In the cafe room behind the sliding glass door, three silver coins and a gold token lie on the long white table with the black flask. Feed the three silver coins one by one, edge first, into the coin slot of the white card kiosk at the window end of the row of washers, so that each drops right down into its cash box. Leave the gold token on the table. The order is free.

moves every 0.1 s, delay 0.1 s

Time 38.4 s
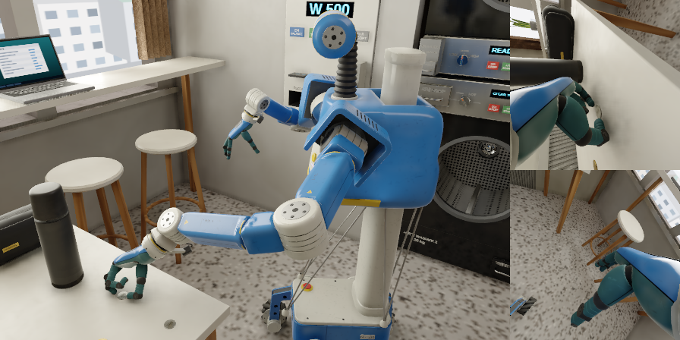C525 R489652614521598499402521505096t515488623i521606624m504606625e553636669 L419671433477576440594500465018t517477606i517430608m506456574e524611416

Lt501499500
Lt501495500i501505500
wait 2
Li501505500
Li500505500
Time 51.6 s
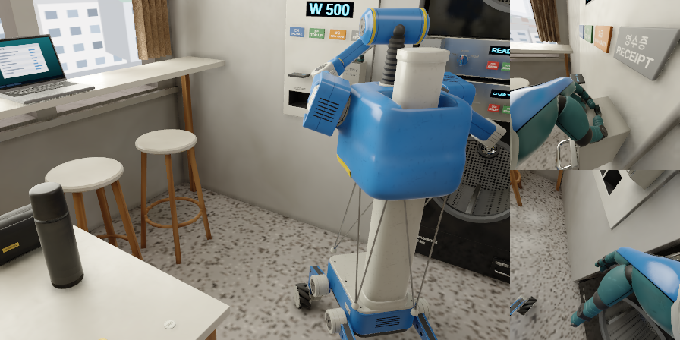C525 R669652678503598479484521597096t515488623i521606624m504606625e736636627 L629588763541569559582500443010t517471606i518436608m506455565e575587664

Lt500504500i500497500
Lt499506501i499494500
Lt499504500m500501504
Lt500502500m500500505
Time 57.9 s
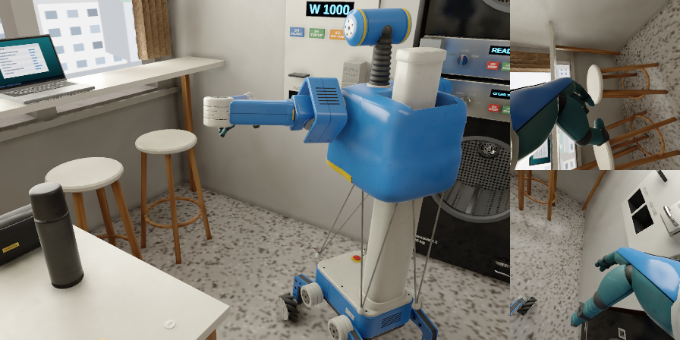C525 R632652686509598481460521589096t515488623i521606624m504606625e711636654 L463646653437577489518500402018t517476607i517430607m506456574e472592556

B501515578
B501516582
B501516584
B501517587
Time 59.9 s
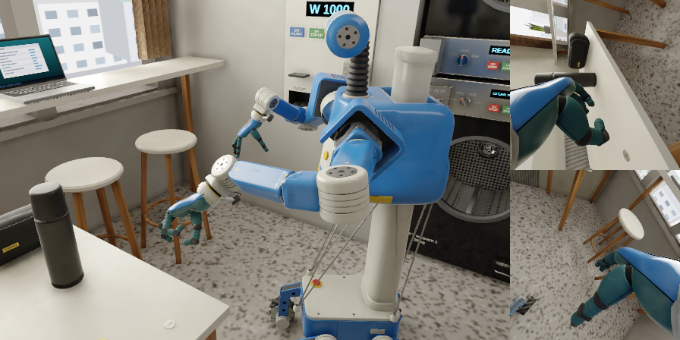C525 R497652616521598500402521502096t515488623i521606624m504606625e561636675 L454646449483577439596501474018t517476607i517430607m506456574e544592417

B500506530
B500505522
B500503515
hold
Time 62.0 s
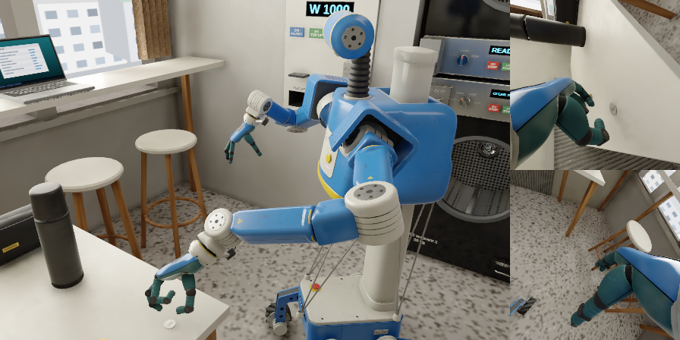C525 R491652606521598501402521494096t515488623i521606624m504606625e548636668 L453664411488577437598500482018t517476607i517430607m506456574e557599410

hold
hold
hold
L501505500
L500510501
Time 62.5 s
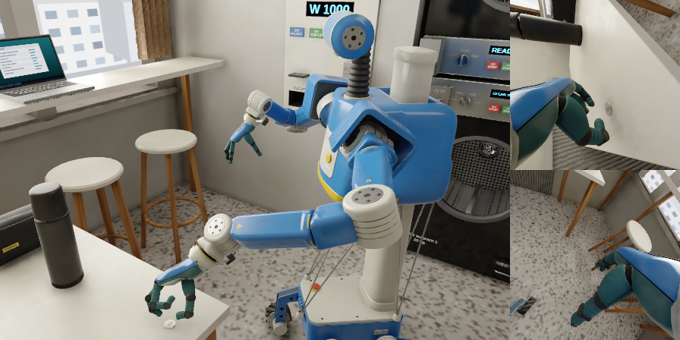C525 R491652606521598501402521493096t515488623i521606624m504606625e548636668 L453666410489576437598500482018t517476607i517430607m506456574e557600410

L500513501
L500510500
L501508500
L501505501
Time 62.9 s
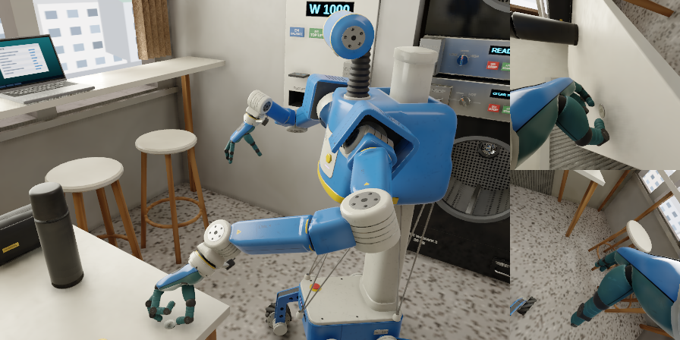C525 R491652606521598502402521494096t515488623i521606624m504606625e548636668 L453670410489577437598500482018t517476607i517430607m506456574e556603411

L500502501
hold
hold
L501501500t501495500i500504501
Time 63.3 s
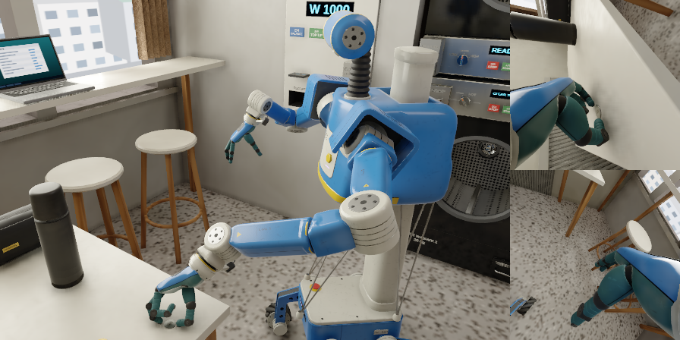C525 R491652606521598501402521493096t515488623i521606624m504606625e548636668 L453671410488576436598500482018t516476606i517430607m506456574e556604411

hold
L501501500i500505500
Li501505500
Li501505500
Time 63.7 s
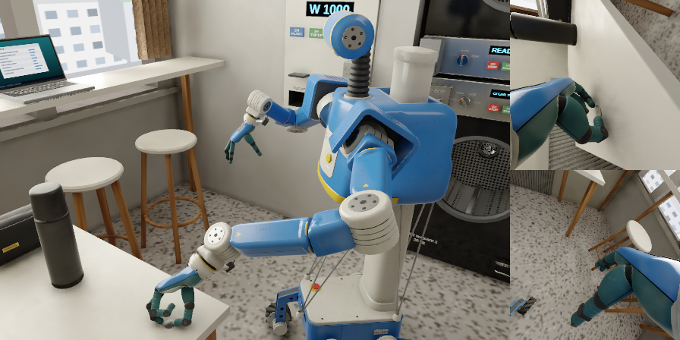C525 R491652606521598501402521494096t515488623i521606624m504606625e548636668 L453671411488576437598500482012t517472606i517433608m506456574e556604411

Lt501499500i501505500
Lt501498500i501505500
Lt500500499i500502499
Lt500497498i500504497m500500497
Lt500495497i501506496
Li501506497m500500497
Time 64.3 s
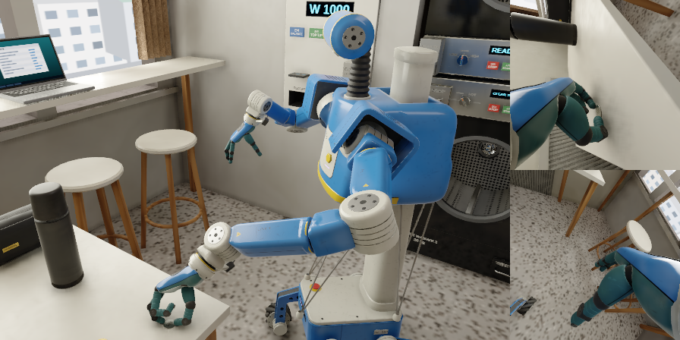C525 R491652606521598501402521493096t515488623i521606624m504606625e548636668 L453671411488576437598500482010t517472606i518436608m506456573e556604411

Lt500495498i501507497m500500497
Lm500500497
L501497500m500500497
L501492501
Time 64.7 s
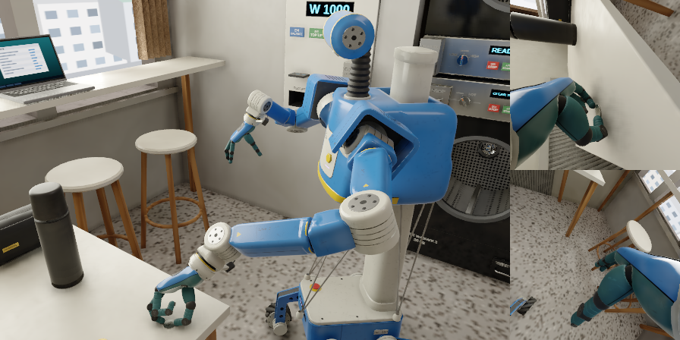C525 R491652606521598501402521493096t515488623i521606624m504606625e548636668 L453671410488576437598500482010t517471606i518435607m506456569e556604411

L501486502t501495498m500500497
L500479504501500500500t501497498i501506498m500500497
L499472509502499501500t500498499i500504499m500500497
L497465514505498502500
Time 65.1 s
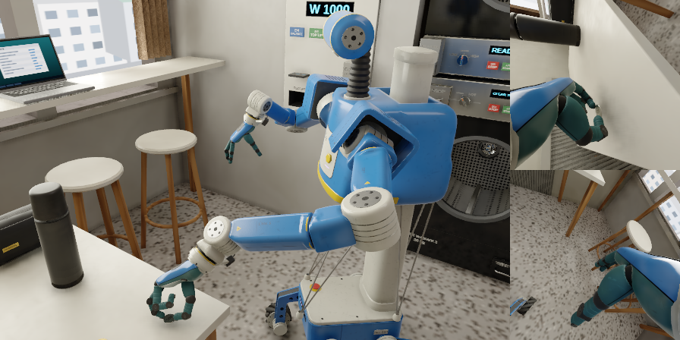C525 R491652606521598502402521494096t515488623i521606624m504606625e548636668 L453666411489577437598500482010t518471606i518436608m507456565e556602410

L496459522507496503500m500499500e496483500
L494454529510495503500i501504499m500500501
L493452536512494504500
L492453541514493505500
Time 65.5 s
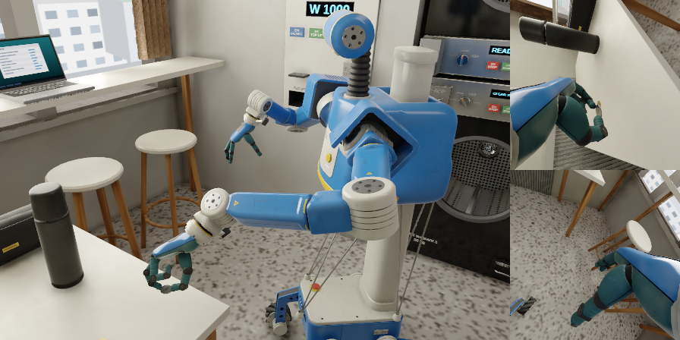C525 R491652606521598502402521494096t515488623i521606624m504606625e549636668 L451654419489581443599504487010t518471606i518436608m507455565e555596411

L492455544514492505500
L491456546515492505500
L491458546515492505500
L490459547516492505500
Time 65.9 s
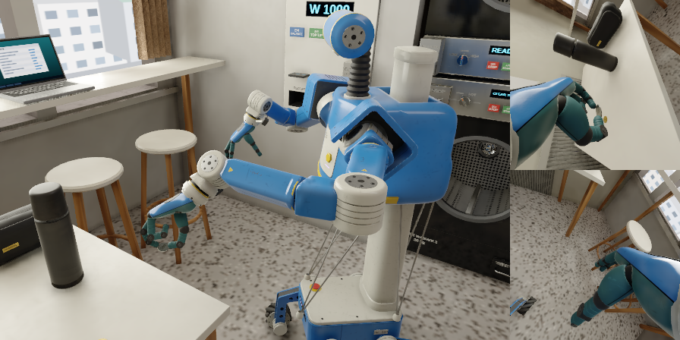C525 R491652606521598502402521494096t515488623i521606624m504606625e549636668 L448637435488590458599512498010t517471606i518436608m507456565e550594412

L491461548515492505500
L490461549516492506500e468501513
L491463550516492506500e467500515
L491464549517491506500e467500517
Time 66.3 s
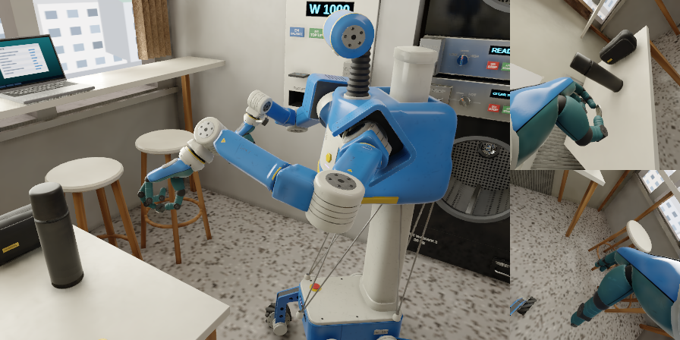C525 R491652606521598502402521494096t515488623i521606624m504606625e549636668 L443621456485596478597518513010t517471606i518436609m507456565e539595416

L491465551517491506500i501505497e465501520
L490465550517491506500i501504498
L491466551517491506500i501505498
L491467551517491506500t500497498i501505497m500499499
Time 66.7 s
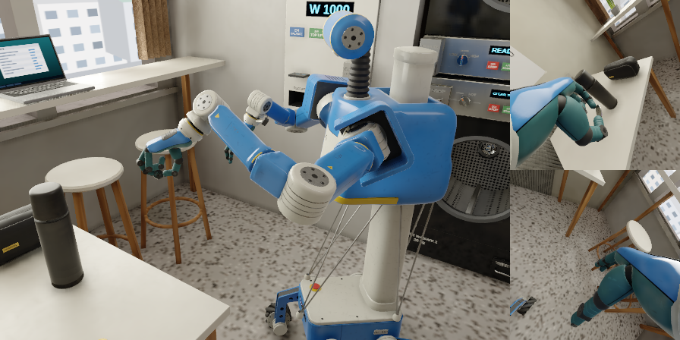C525 R491652606521598501402521493096t515488623i521606624m504606625e548636668 L439609476479598498594521529010t517471607i518436608m507456565e527595423

L491468551516491507500t500496498i500506497m500499498
L491469551516491507500t500495498i501507497
L491469552517492507500t500494497
L491469552517492506500m500500499e471492536
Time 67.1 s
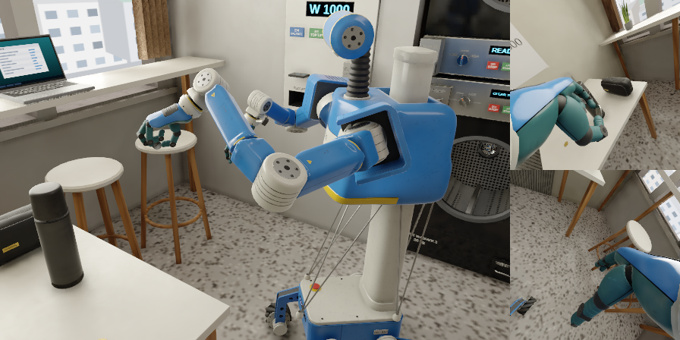C525 R491652606521598502402521494096t515488623i521606624m504606625e548636668 L435597496470594516587520544011t517471607i518436608m507455564e514594435

L491470552516492506500
L491470553516491506500i501507496
L491471553516491506500
L491471553516492506500
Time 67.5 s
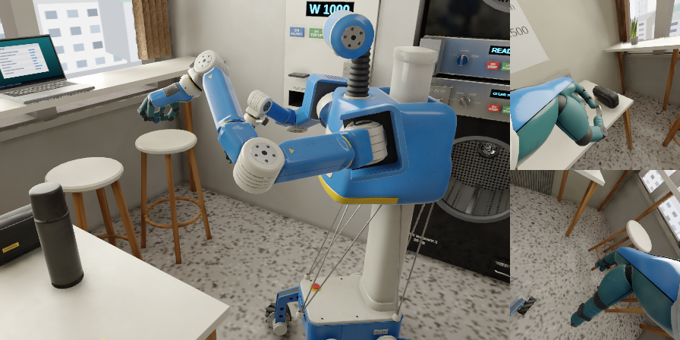C525 R491652606521598502402521494096t515488623i521606624m504606625e549636668 L431585517461587532580515557010t517471607i518436608m507455563e503591449

L491471554515492506500
L491471553514493506500e485485546
L492473551513493505500e488483547
L492474549513493505500e492484544
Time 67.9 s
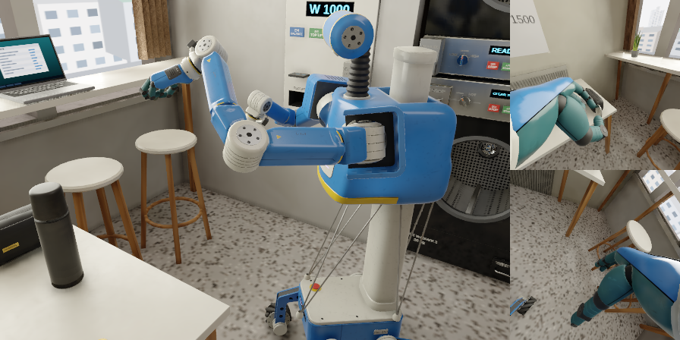C525 R491652606521598501402521493096t515488623i521606624m504606625e549636668 L428576535453578542574509567010t517471607i518436608m507455563e496587467

L493477544511494505500
L494480537509495504500
L495483531508497503500
L496485526507497503500
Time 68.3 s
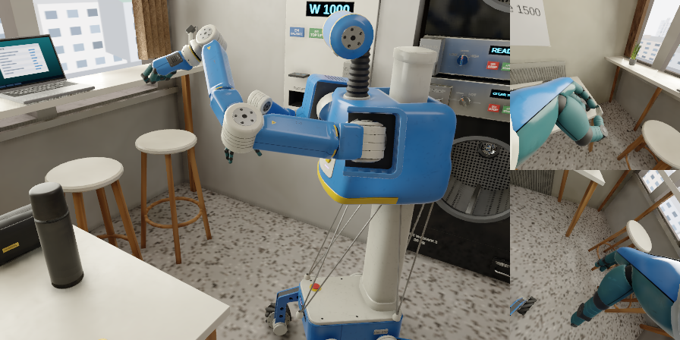C525 R491652606521598501402521493096t515488623i521606624m504606625e548636668 L424567553445569548568503573010t517471607i518436608m507455563e494581483

L498490515
L500495506t500496498i501506497
Lt500498498i501504498
Lt500498499m500500501
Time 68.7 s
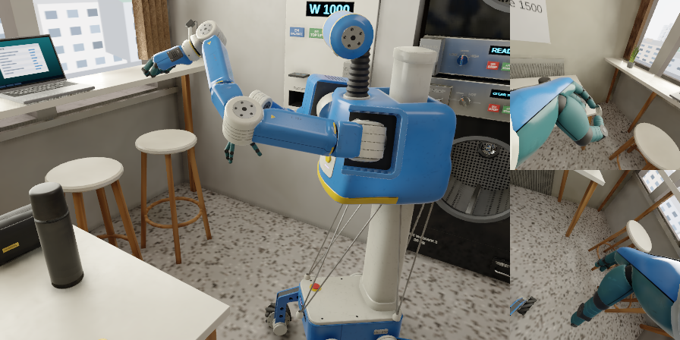C525 R491652606521598501402521493096t515488623i521606624m504606625e548636668 L423564561443564551566500575010t517471607i518436608m507455563e494579490

Lm500501502
hold
L502498499m500500502
L502498497
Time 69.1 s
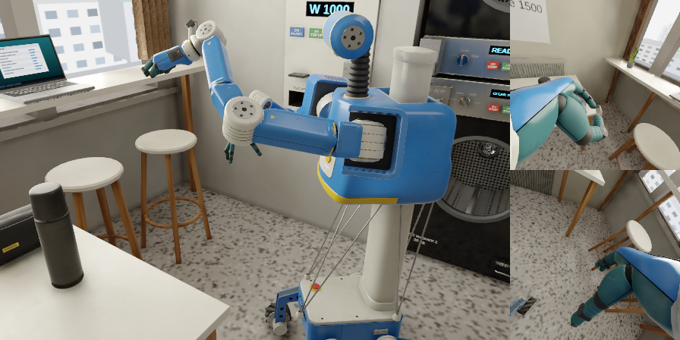C525 R491652606521598501402521493096t515488623i521606624m504606625e548636668 L423564560443564551566500575010t517471607i518436608m507456565e494579490

hold
hold
hold
hold
B500499497
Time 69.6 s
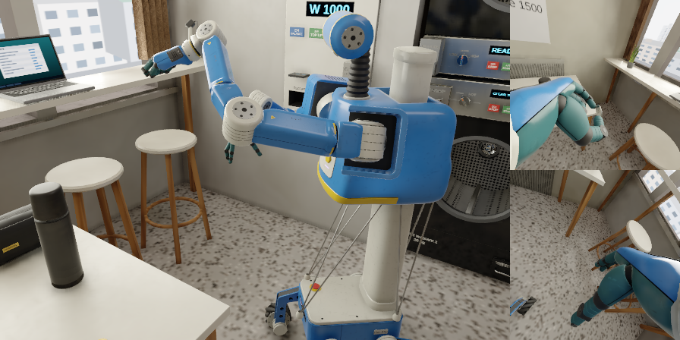C525 R491652606521598501402521493096t515488623i521606624m504606625e548636668 L423564560443564551566500575010t517471607i518436608m507455566e494579490

B500498491
B499497484
B499496476
B499494468
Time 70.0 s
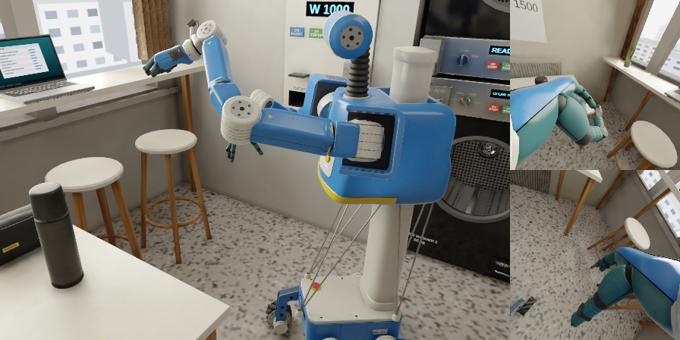C525 R493652610521598501402521497096t515488623i521606624m504606625e551636670 L423564566444564553568500573010t517471607i518436608m507455566e492579493

L502498500 B499492461
B498491454
B498490447
B498489442
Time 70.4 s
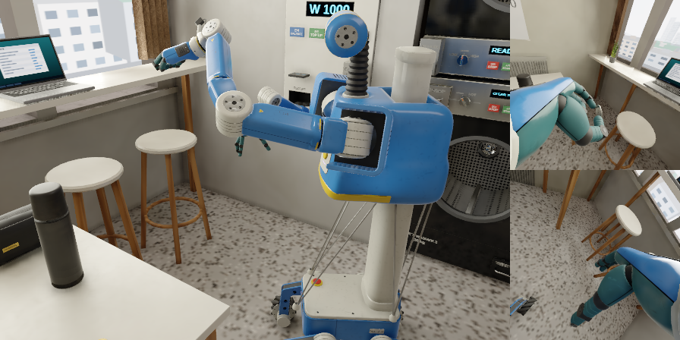C525 R502652624521598498403521508096t515488623i521606624m504606625e565636676 L427564589451564559577500564010t517471607i518436608m507455566e488579507

B498488436
B498487431
B497486426
B497485421
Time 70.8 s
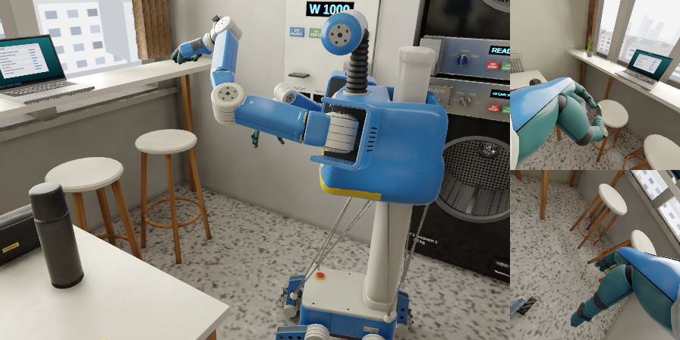C525 R516652642520598495405521523096t515488623i521606624m504606625e590636684 L437564619461564566586500551010t517471607i518436608m507455566e483579531

B496484418
B497484416
B496484414
B496484412
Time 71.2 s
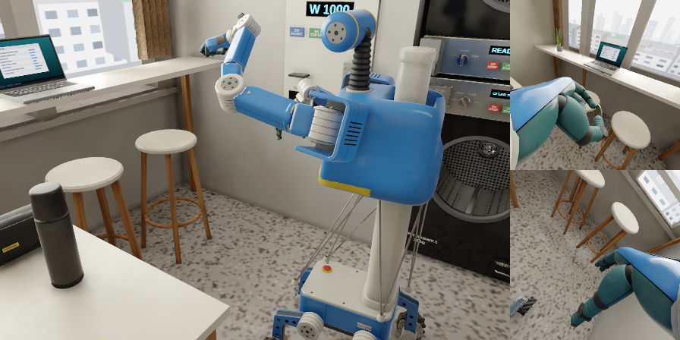C525 R545652666518598490414521547096t515488623i521606624m504606625e623636687 L463564664479564574596500527010t517471607i518436608m507455566e484579563

B496483410
B497483411
B497483412
B496483413
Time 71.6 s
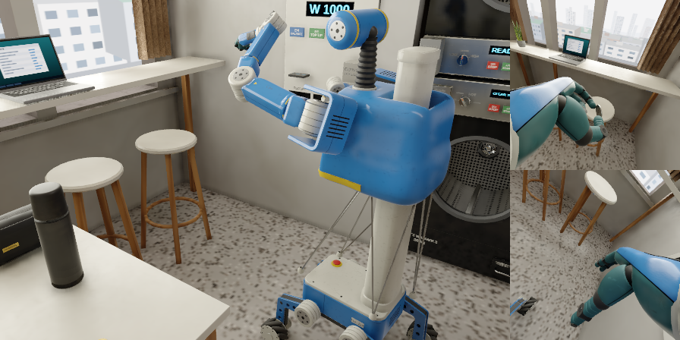C525 R578652680515598485429521567096t515488623i521606624m504606625e659636682 L498564699498564577600500502010t517471607i518436608m507455566e493579596

B496484413
B497485417
B497485420
B497485423
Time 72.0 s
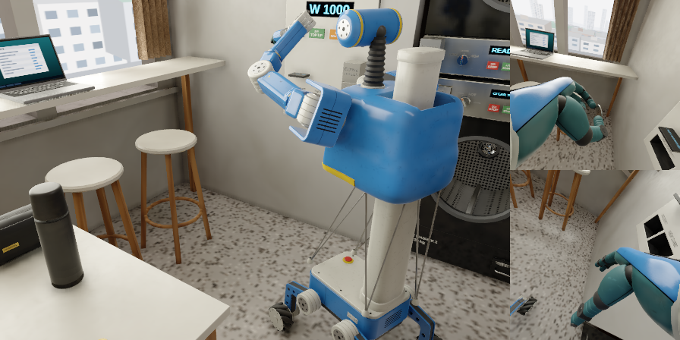C525 R613652686511598482447521582096t515488623i521606624m504606625e691636668 L539563724517564575598500478010t517471607i518436608m507455566e509579625

B497486427
B497487432
B498488438
B498489443
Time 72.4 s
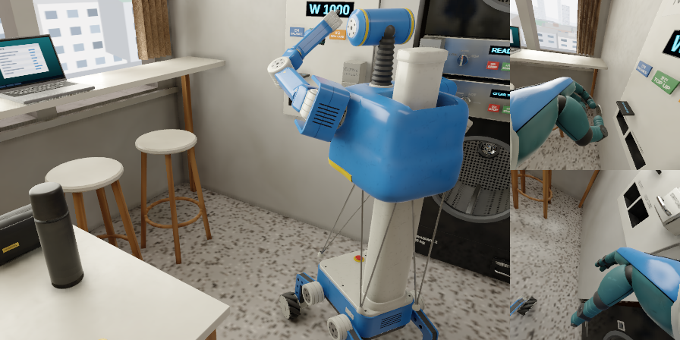C525 R639652685508598480463521591096t515488623i521606624m504606625e715636650 L573564736530564570592500461010t517471607i518436608m507455566e529579646

B498491449
L498499498500500499500 B498492456
B499493463
B499494470
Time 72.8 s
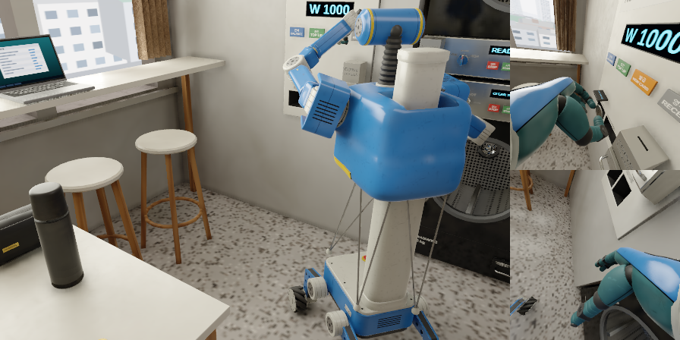C525 R661652680504598480478521595096t515488623i521606624m504606625e730636635 L605564740541564565584500446010t517471607i518436608m507455566e545579659

Lt500498498i500503499 B499496478
B500497486
B500499493
hold
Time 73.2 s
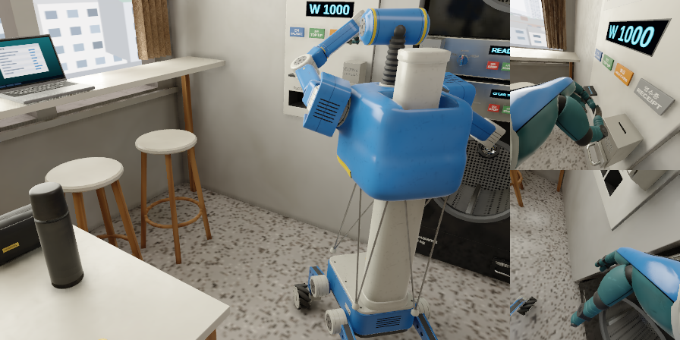C525 R669652677503598479484521596096t515488623i521606624m504606625e736636627 L616564741545564562581499442010t518471606i518436608m507455566e553579663

hold
hold
hold
hold
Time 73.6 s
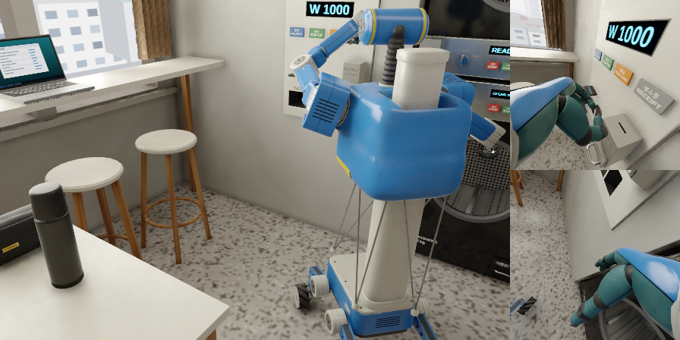C525 R668652677503598479484521596096t515488623i521606624m504606625e736636627 L616564741545564562581499442010t518471606i517436608m507455566e553579664

L503501504
L506504510
L509507514499499501500
L510508516
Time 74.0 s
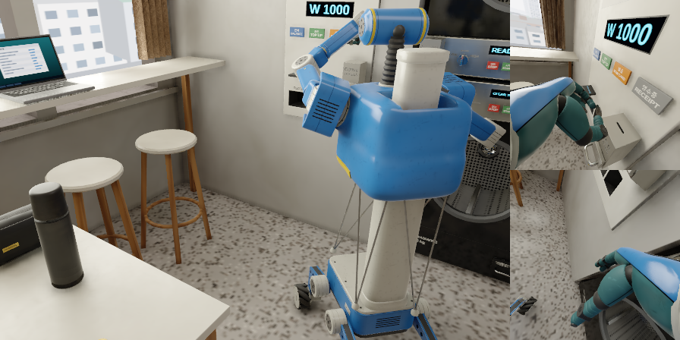C525 R669652677503598479484521596096t515488623i521606624m504606625e736636627 L617565743545564562581499442010t518471606i517436608m507455566e555579664

L512511519499499502500
L513514522499499502500
L515517525498499502500
L516519525498499501500i501505498
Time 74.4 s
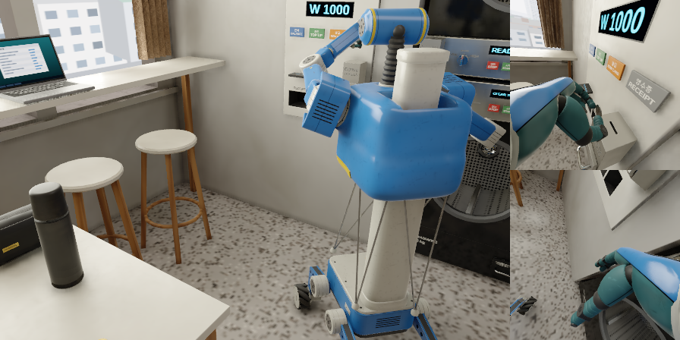C525 R669652677503598479484521596096t515488623i521606624m504606625e736636627 L622570751543567561582500443010t518471606i517436608m507455566e562579664

L515520523499499501500t500497499m500500499
L512520518499499501500i501506497m500500498
L508518513t499496498i501507497
L505517509t499495498m500500498
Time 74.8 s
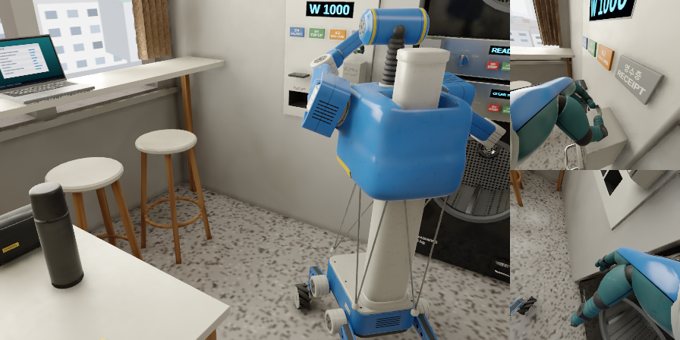C525 R669652677503598479484521596096t515488623i521606624m504606625e736636627 L628577759541569560583500444010t518471606i518436608m507455565e573579663

L502515505t500497498i501505498
L501513502t500498499i501504498m499500500
L499508500m500500501
Lm500500502
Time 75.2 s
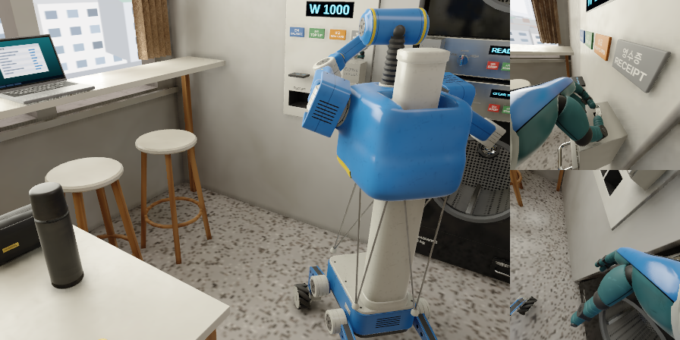C525 R669652677503598479484521596096t515488623i521606624m504606625e736636627 L629584763541569560583500444010t517471607i518436608m506455563e576581663

L499499498
hold
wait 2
L499501499
L499503499
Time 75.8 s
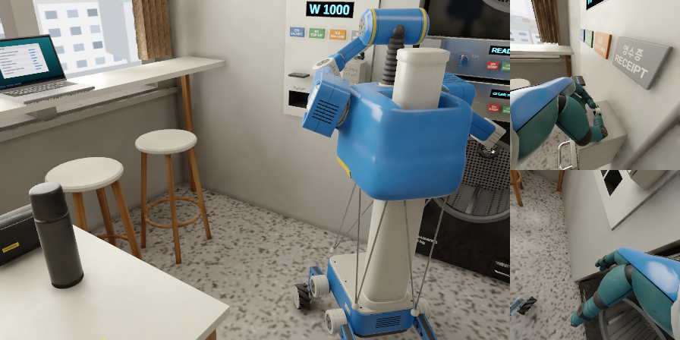C525 R669652677503598479484521596096t515488623i521606624m504606625e736636627 L630585763541569560583500444010t517471607i518436608m506455565e576582663

L499504499
L499505499
L499504499
L499504498
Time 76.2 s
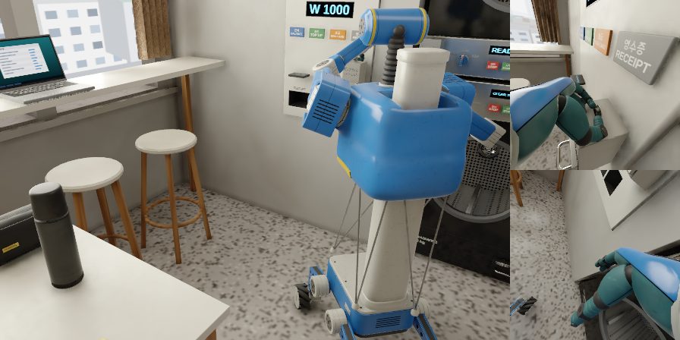C525 R669652677503598479484521596096t515488623i521606624m504606625e736636627 L629587763541569560583500444010t517471607i518436608m506455565e576583663

L499501498
hold
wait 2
Lt500499499i500503499m500500501
Li500501500
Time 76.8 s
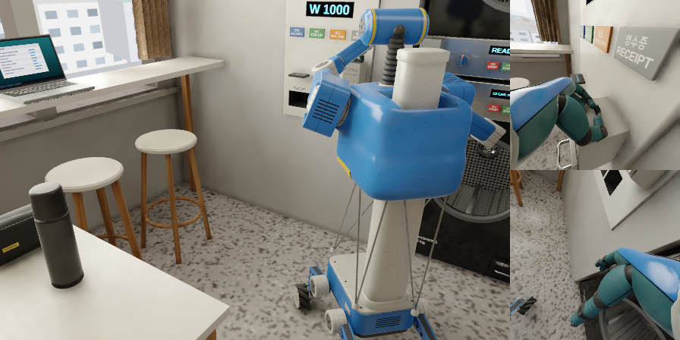C525 R669652677503598479484521596096t515488623i521606624m504606625e736636627 L629588763541569560583500444010t517471607i518436608m506455565e575584663

Lt500501500i500499500m500500499
Lt500504500i500497500m500500499
Lt499506502i499494500
Lt499504500i499495500m500501504
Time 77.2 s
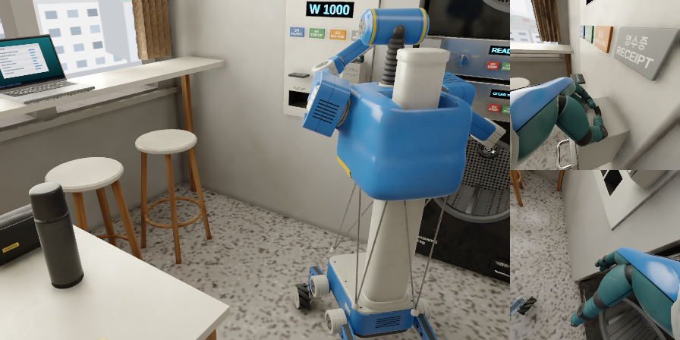C525 R669652677503598479484521596096t515488623i521606624m504606625e736636627 L629588763541569560583500444012t517472606i518435608m506455565e575584663

Lt500502500m500501507
Li500499499m500501507
L499498498m500500505
L498492498m500500503
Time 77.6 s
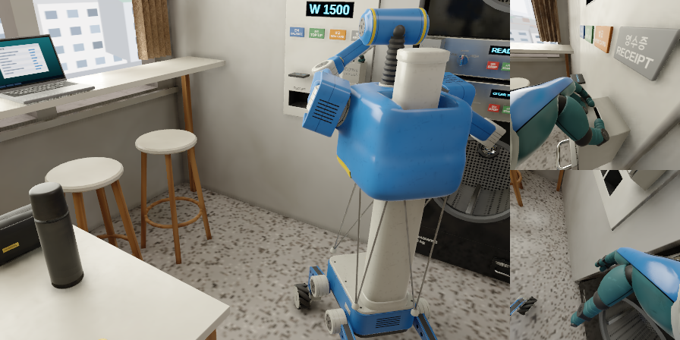C525 R669652677503598479484521596096t515488623i521606624m504606625e736636627 L629588763541569560583500444018t517476607i517430608m506457571e575584663

L497485496m500500502
L495478493
L493475489e493488499
L487472482e483488501
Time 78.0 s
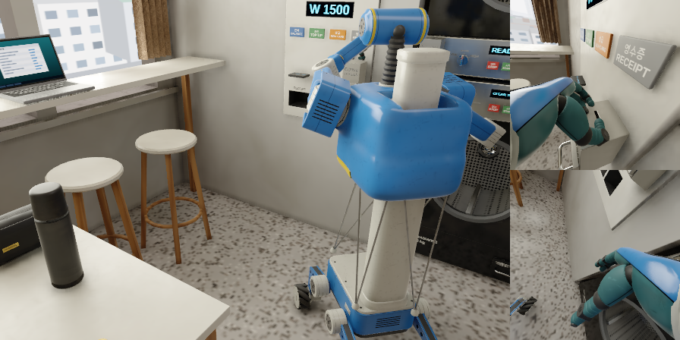C525 R669652677503598479484521596096t515488623i521606624m504606625e736636627 L629584762541569560583500444018t517476607i517430607m506457574e575582663

L482471474
L475471465
L471473459
L470477458
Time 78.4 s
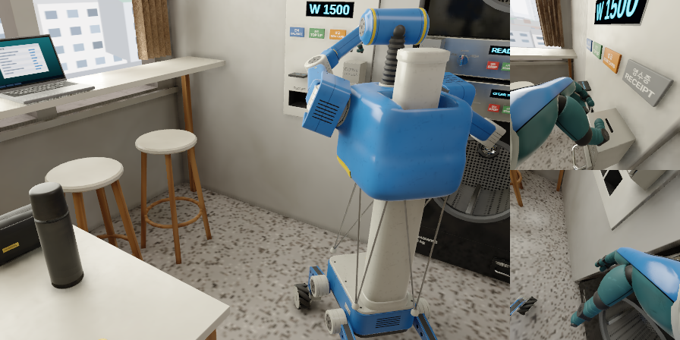C525 R669652677503598479484521596096t515488623i521606624m504606625e736636627 L624575755541569560583500444018t517476607i517430607m506457574e565579664

L472482460
L475487464
L478490468
L486494479
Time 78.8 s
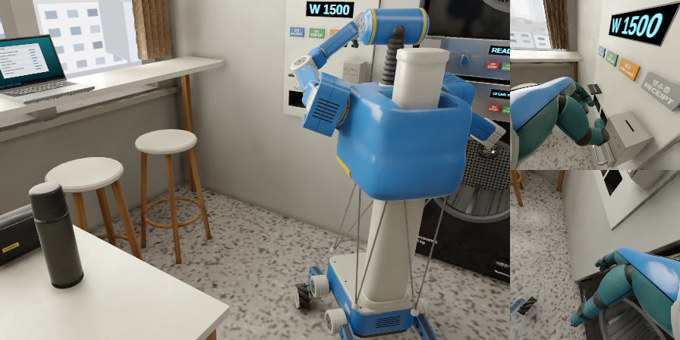C525 R669652677503598479484521596096t515488623i521606624m504606625e736636627 L613567739541568560583500444018t517476607i517430607m506457574e552580664

hold
hold
hold
L499498499
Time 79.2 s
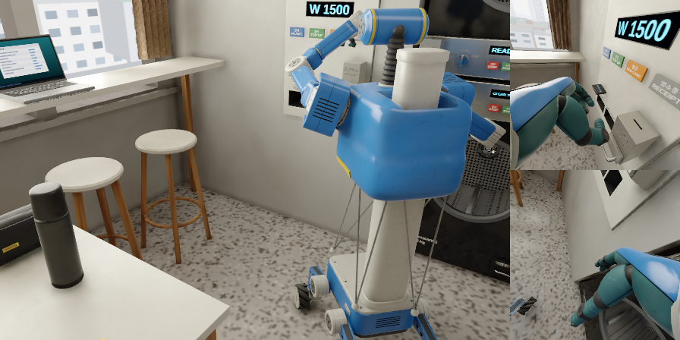C525 R669652677503598479484521596096t515488623i521606624m504606625e736636627 L609566734541569560583500444018t517476607i517430607m506457574e548581663

hold
hold
hold
hold
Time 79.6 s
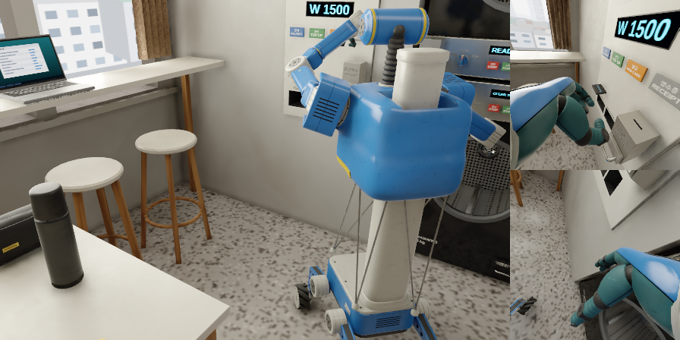C525 R669652677503598479484521596096t515488623i521606624m504606625e736636627 L609566734541569560583500444018t517476607i517430607m506457574e548581663

hold
hold
hold
hold
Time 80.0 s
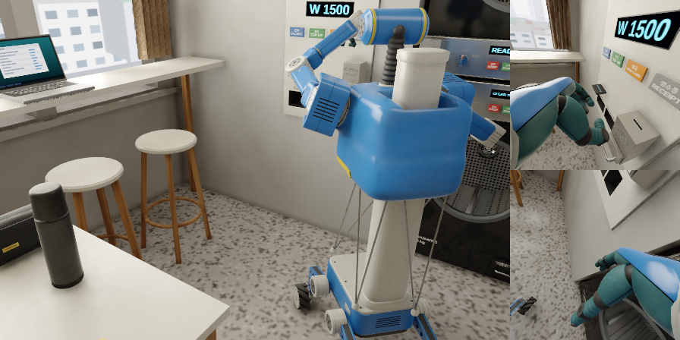C525 R669652677503598479484521596096t515488623i521606624m504606625e736636627 L609566734541569560583500444018t517476607i517430607m506457574e548581663

hold
hold
hold
hold
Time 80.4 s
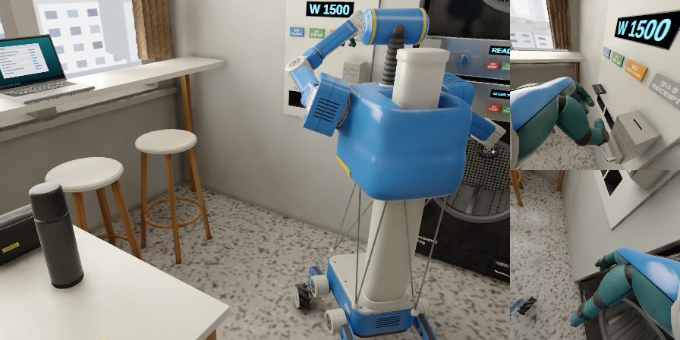C525 R669652677503598479484521596096t515488623i521606624m504606625e736636627 L609566734541569560583500444018t517476607i517430607m506457574e548581663

done
